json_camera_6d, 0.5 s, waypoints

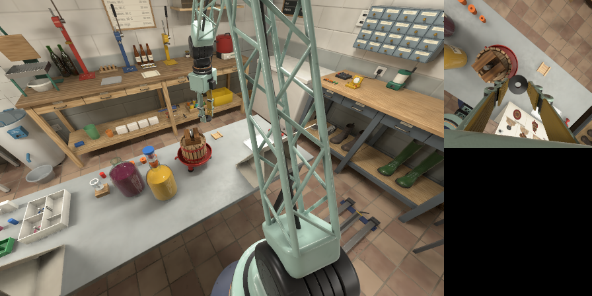R -87 -185 931, 1 70 71, 50 -62 61, 56. Camera 1588, 0 -72 -70
{"arm": {"position": [-0.087, -0.185, 0.931], "rotation": [-0.867, -0.349, 0.357, 0.499, -0.619, 0.607], "gripper": 0.056}}

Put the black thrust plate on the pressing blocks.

{"arm": {"position": [-0.162, -0.139, 0.878], "rotation": [-0.867, -0.346, 0.357, 0.497, -0.606, 0.621], "gripper": 0.042}}
